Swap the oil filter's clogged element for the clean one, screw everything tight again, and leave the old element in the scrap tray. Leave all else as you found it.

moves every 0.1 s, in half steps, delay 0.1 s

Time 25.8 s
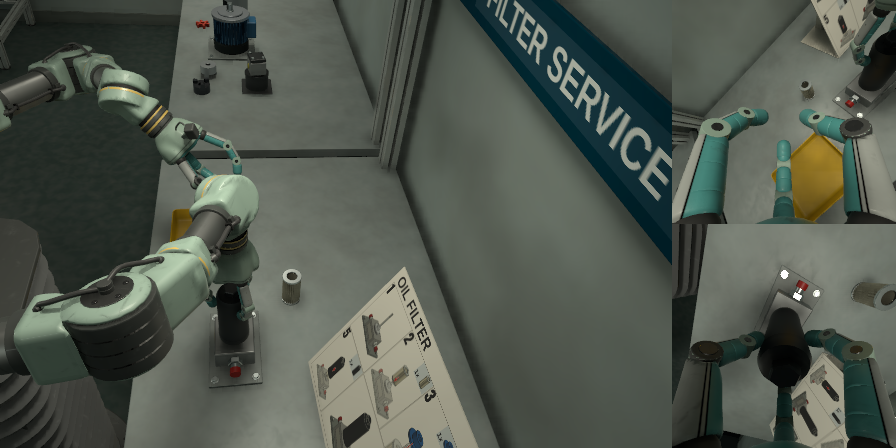C543 R473695404500600500598500521051t500467646i530517646m472517646e454623337 L463670457575564485481500402041t500529646i525485646m475485646e375651518

R496496498500420500500
R496496498500460500500
hold
hold
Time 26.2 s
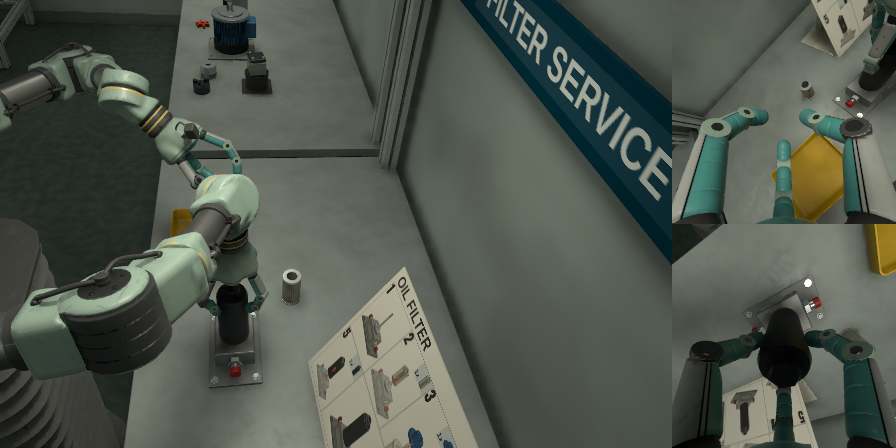C543 R474695404500600500573500568051t500467646i530518646m472517646e454621337 L463670457575564485481500402041t500529646i525485646m475485646e375651518

hold
R496496498500502500500t500517494i478485491m522488491
R496496498500508500500t500507498i491494497m509495497
R496496498500526500500t500499500i501500500m499500500
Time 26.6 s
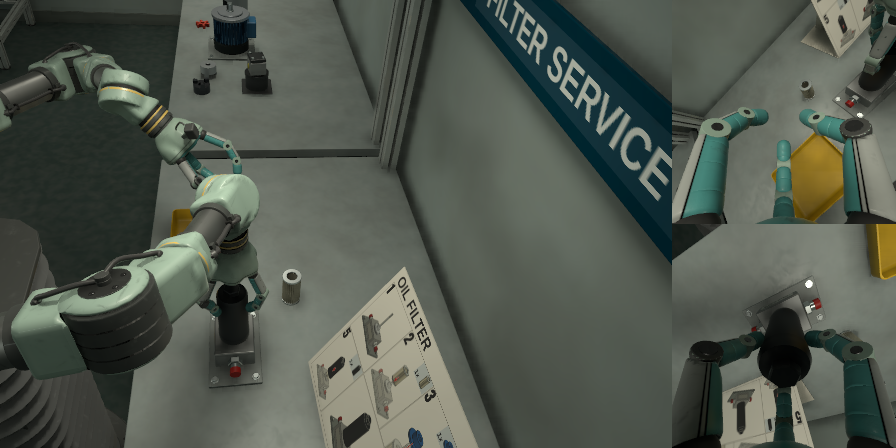C543 R474695404500600500572500569051t500467646i530518646m472517646e454621337 L463670457575564485481500402041t500529646i525485646m475485646e375651518

R496498498500552500500t500498500i502501500m498501500
R496498498500586500500t500497500i502501500m498501500
R498498498500616500500t500496500i503502500m497501500
R498498496500636498500t500495500i503502500m495502500
